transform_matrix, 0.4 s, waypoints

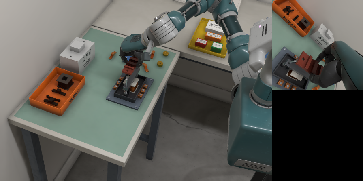R 467 -211 149, -2 -20 -98, 99 -17 1, 19, tips 15 22 124, 15 67 126, 7 45 63, -10 42 56, -22 42 51. Base. Camera 294 740 977, 11 -70 -71, -97 -22 7
matrix: 0.165 0.986 -0.024 0.467 0.965 -0.166 -0.202 -0.211 -0.203 0.010 -0.979 0.149; gripper: 0.019; thumb: 0.015 0.022 0.124; index: 0.015 0.067 0.126; middle: 0.007 0.045 0.063; ring: -0.010 0.042 0.056; little: -0.022 0.042 0.051
base: 0.000 0.000 0.000

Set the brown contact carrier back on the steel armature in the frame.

matrix: 0.164 0.986 -0.028 0.466 0.965 -0.166 -0.201 -0.211 -0.203 0.006 -0.979 0.146; gripper: 0.004; thumb: 0.017 0.042 0.120; index: 0.018 0.048 0.120
